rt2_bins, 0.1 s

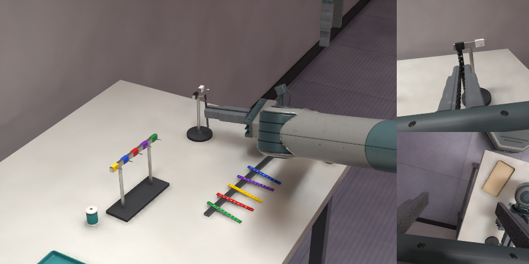R 500 -400 278, 0 0 -100, 0 100 0, 128. L 755 -185 95, 100 0 -7, 0 -100 0, 8. Camera 175 1225 969, 34 -78 -52, -92 -39 -1

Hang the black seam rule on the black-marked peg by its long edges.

0 128 128 128 128 128 128 0 129 128 128 128 128 128 255
